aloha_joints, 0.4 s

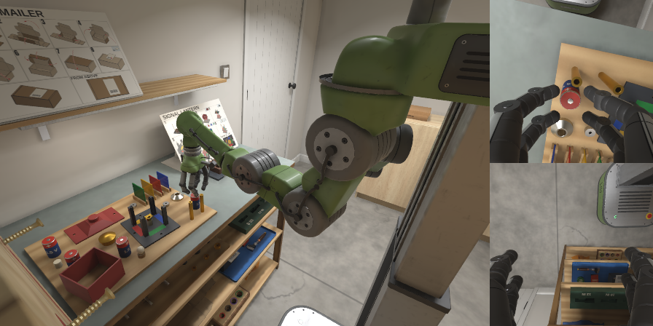R joints 73 -61 96 75 126 141 -38, 164 -464 89, 0 0 -100, 0 100 0, 126, tips 18 -74 147, 18 74 147, -18 74 147, -18 -74 147. L joints -15 14 67 23 133 130 65, 583 67 101, 0 0 -100, -13 99 0, 29, tips 18 22 147, 18 -22 147, -18 -22 147, -18 23 147. Torso joints 746. Base. Camera 24 626 635, 46 -75 -48, -84 -54 3
[-0.253, 0.248, 1.163, 0.394, 2.323, 2.270, 1.132, 0.23, 0.018, 0.022, 0.147, 0.018, -0.022, 0.147, -0.018, -0.022, 0.147, -0.018, 0.023, 0.147, 1.275, -1.073, 1.675, 1.309, 2.196, 2.456, -0.655, 1.00, 0.018, -0.074, 0.147, 0.018, 0.074, 0.147, -0.018, 0.074, 0.147, -0.018, -0.074, 0.147, 0.746, 0.000, 0.000, 0.000]

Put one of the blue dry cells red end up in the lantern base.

[-0.251, 0.281, 1.071, 0.413, 2.365, 2.203, 1.173, 0.23, 0.018, 0.023, 0.147, 0.018, -0.023, 0.147, -0.018, -0.023, 0.147, -0.018, 0.023, 0.147, 1.274, -1.073, 1.675, 1.308, 2.195, 2.456, -0.655, 1.00, 0.018, -0.074, 0.147, 0.018, 0.074, 0.147, -0.018, 0.074, 0.147, -0.018, -0.074, 0.147, 0.746, 0.000, 0.000, 0.000]
